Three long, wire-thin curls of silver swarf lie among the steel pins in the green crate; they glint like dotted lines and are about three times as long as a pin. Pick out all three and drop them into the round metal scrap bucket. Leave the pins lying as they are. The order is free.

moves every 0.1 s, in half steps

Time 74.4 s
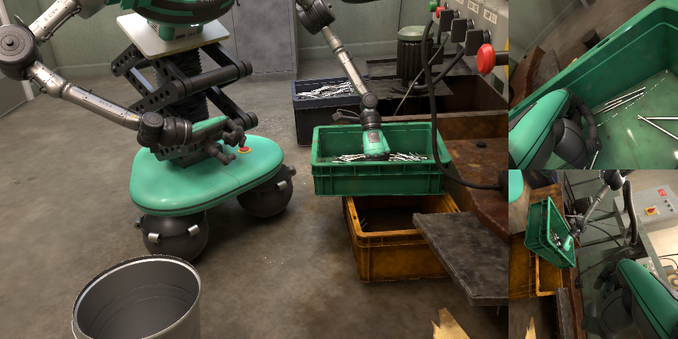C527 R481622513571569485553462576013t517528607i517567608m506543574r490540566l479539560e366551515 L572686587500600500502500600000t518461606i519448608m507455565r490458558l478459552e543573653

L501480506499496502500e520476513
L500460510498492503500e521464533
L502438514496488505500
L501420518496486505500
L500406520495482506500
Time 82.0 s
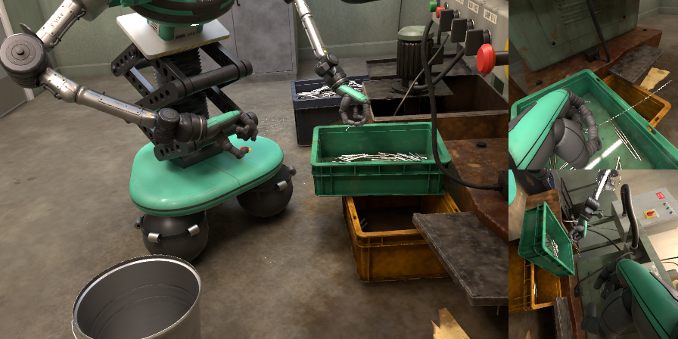C527 R490622523572569491550459576013t517528607i517567608m506543574r490540566l479539560e372557514 L562649597485589457406501535000t518460606i519448607m507455565r490458558l478459552e526553688

R567496570510490500500 L487492508493468510500
R569496571511490498500 L488490506493468510500e460512507
R567496570510490497500 L485492506493468512500
R566498572508490499500 L486492505492468511500
R569496571510490500500 L486492505492468511500
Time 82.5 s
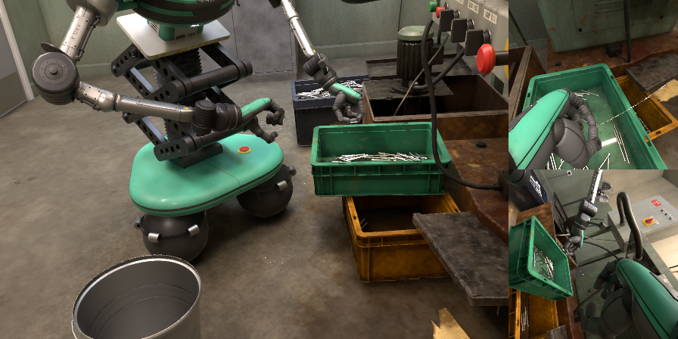C527 R508621542573568503542451576013t517528607i517567608m506543574r490540566l479539560e387567511 L559647598491585448400493506000t518460606i519448607m507455565r490458558l478459552e515556690

R569496571510490500500 L485494506493468510500
R567498570510490500500 L485496506493468510500
R566496572510490500500 L485498506492468511500e452514494
R567496570508492499500 L486498505492468511500e458512493
R567496570508492499500 L486498505492468511500e456514489
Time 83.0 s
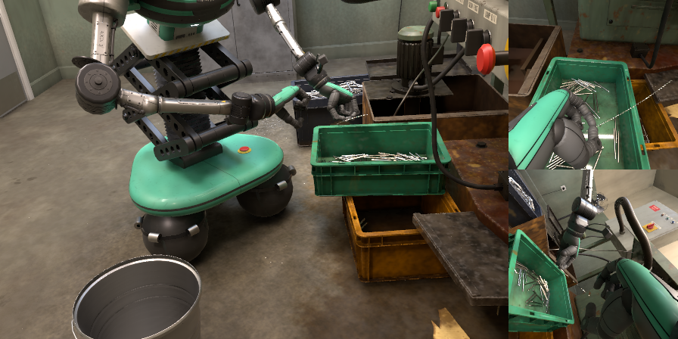C527 R526620562572567516535444575013t517528607i517567608m506543574r490540566l479539560e408575513 L555646600499580440404482477000t518460606i519448607m507455565r490458558l478459552e502560689

R567498570511490498500 L486498505492468511500e452514487
R569498571511490498500 L486498505493468510500e452514487
R569500569508492499500 L486498505493470510500
R566512559506494499500 L486500505494474511500
R563522547506496499500 L489498504494478508500
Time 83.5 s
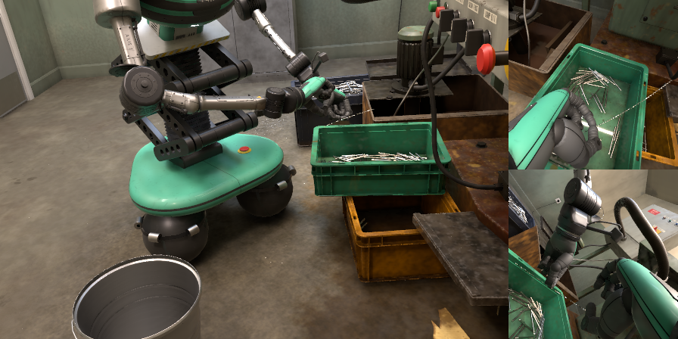C527 R544621581571565528529438573013t517528607i517567608m506543574r490540566l479539560e429581523 L552645601509577436416472453000t518460606i519448607m507455565r490458558l478459552e490563685

R553530537503496500500 L492498504496482505500
R544532525 L496498502498488503500
R534528515 L497500500498494503500
R523522510
R512512504
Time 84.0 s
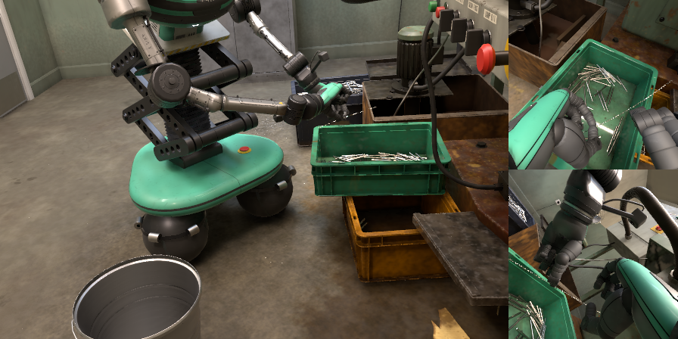C527 R555629587571564530527437572013t517528607i517567608m506543574r490540566l479539560e441583535 L551645601513575436422467446000t518460606i519448607m507455565r490458558l478459552e485564683

R504504501 L500498500
hold
hold
R505504504498502499500
R511510508
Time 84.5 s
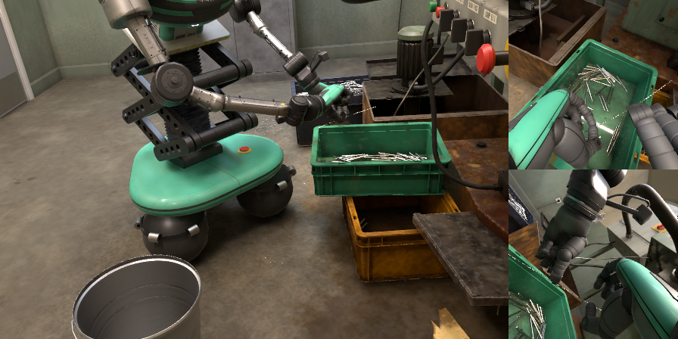C527 R557630588571564529528437572013t517528607i517567608m506543574r490540566l479539560e442584537 L551645601513575436422468446000t518460606i519448607m507455565r490458558l478459552e485564684

R516512512498500499500
R517514510498500496500
R517514508e526492519
R515514506
R515510504
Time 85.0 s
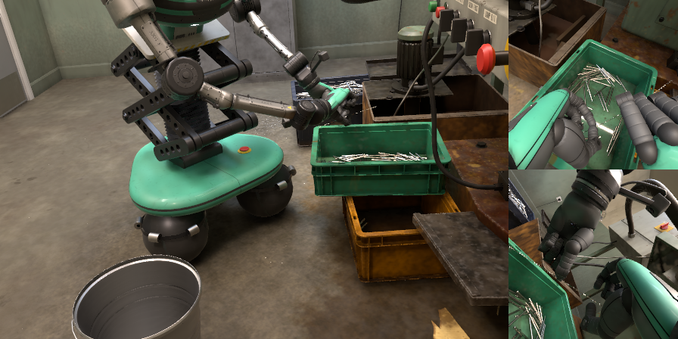C527 R561634590572563528526437573013t517528607i517567608m506543574r490540566l479539560e448582542 L551645601513575436422468446000t518460606i519448607m507455565r490458558l478459552e486564683

R511508506
R508506503e514494501
R504504501e512492497
R503502500e507496498
Re503498500
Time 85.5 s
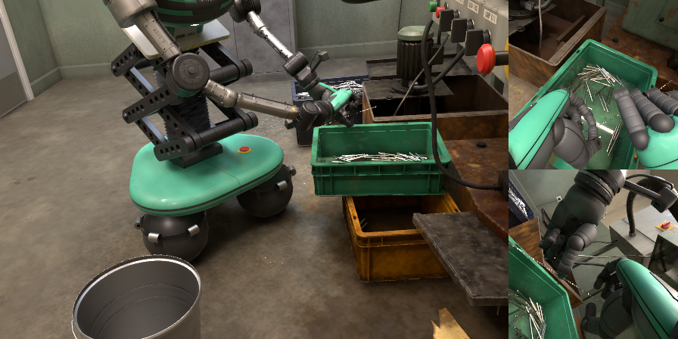C527 R563635591572563528527437573013t517528607i517567608m506543574r490540566l479539560e451581544 L551645601513575436422468446000t518460606i519448607m507455565r490458558l478459552e485564683

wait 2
Rt500503500i500497500
Rt501505500i501495500
Ri501495500
Ri500495500
Ri500495500
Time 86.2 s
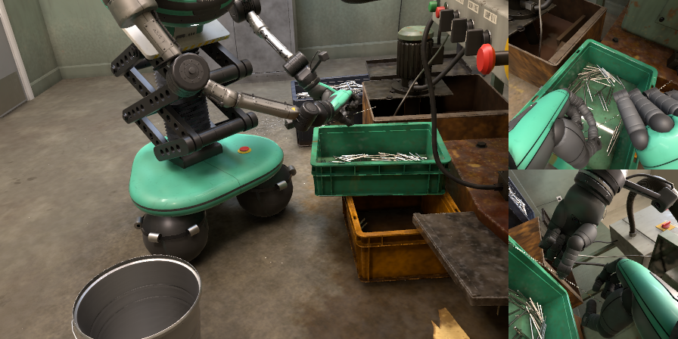C527 R563635591572563528527437573005t518532607i518562608m506543574r490540566l479539560e451581544 L551645601513575436422468446000t518460606i519448607m507455565r490458558l478459552e485564683

Rt500501500i501495500
Rt500502500i501495500
Rt500503500i501495500
Rt500504499i500495499
Ri500496499
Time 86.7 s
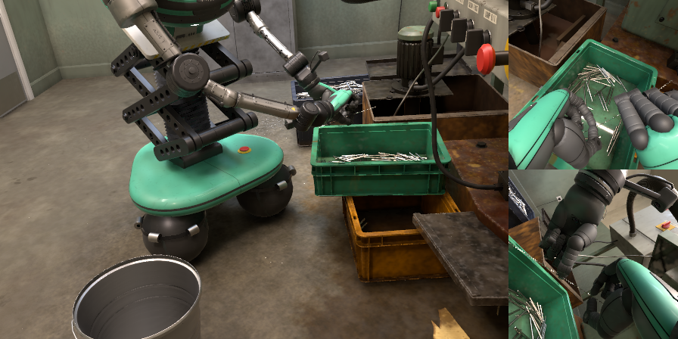C527 R563635591572563528527437573000t518536607i519554608m506543574r490540566l479539560e451581544 L551645601513575436422468446000t518460606i519448607m507455565r490458558l478459552e485564683

Rt500503500i500497500
Rt499503500
Rt500504500
Rt500505500
Rt500501499i500497498
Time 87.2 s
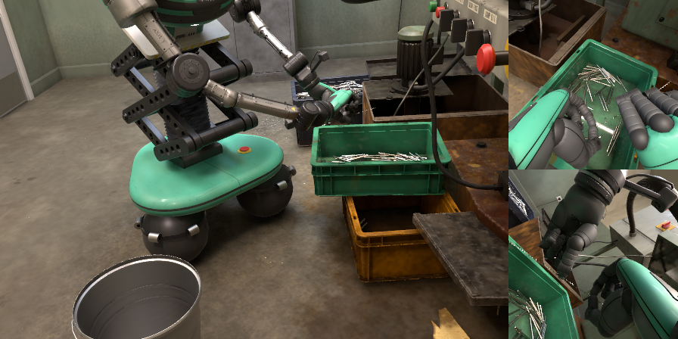C527 R563635591572563528527437573000t517540607i519552609m506543574r490540566l479539560e451581544 L551645601513575436422468446000t518460606i519448607m507455565r490458558l478459552e486564683

Rt500502497i501494496m500500497r500501498l500501498
Rr500500497l501500497
Rt501504498m500500497l501501497
Rm500500497r500500497l501501497
hold
Rm500500497r500500497l500500498
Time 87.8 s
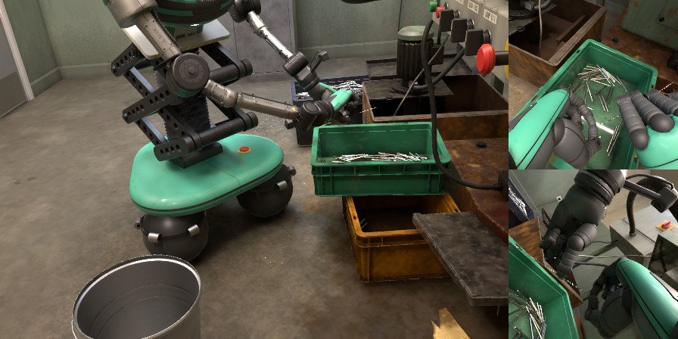C527 R563635591572563528527437573000t517539606i519551608m506544569r491540561l479540555e451581544 L551645601513575436422468446000t518460606i519448607m507455565r490458558l478459552e486564683

hold
Rm500500497r499501497l500500498
hold
hold
Rm500501498r500501499l500501499
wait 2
Lt500499500i500502499
Lt501500500i500501500
Lt500501500i500499500
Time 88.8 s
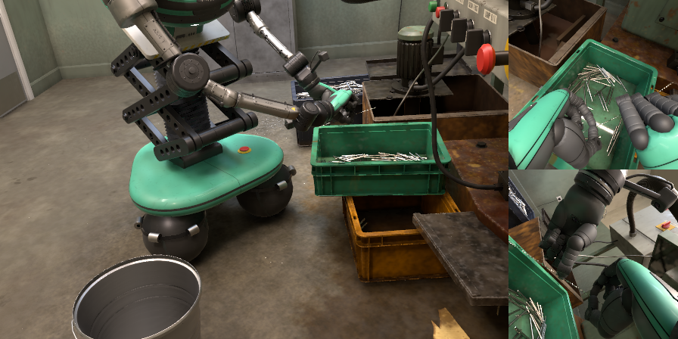C527 R563635591572563528527437573000t517539606i519551608m506545564r490542558l478541552e451581543 L551645601513575436422468446000t518460606i519448608m507455565r490458558l478459552e486564683

Lt500502500i500498500
Lt500503500i500497500
Lt500504500i500497500
Lt500506501i499491499m500501504r500500502l500501502
Lt499504501i498491500m500500506r500500504
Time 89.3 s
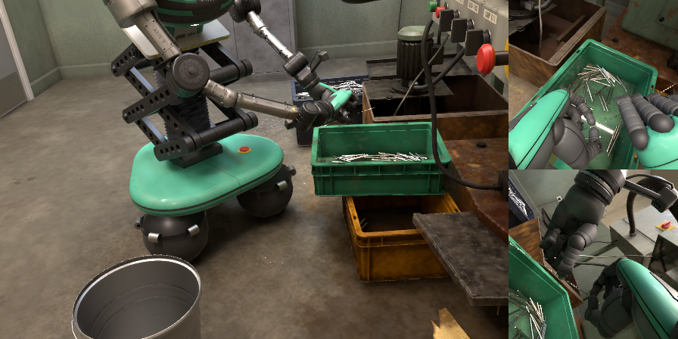C527 R563635591572563528527437573000t518539606i519551608m506545564r490542558l478541552e451581544 L551645601513575436422468446001t518465606i519443607m507456566r490458558l478459553e486564683

Lt500502500m500500506r500501503l501502503
Lt500501500i500499501m500500505l501502503
Lr500500502l501501503
Li500502500r500500502l500500502
Lm500500501l500500502
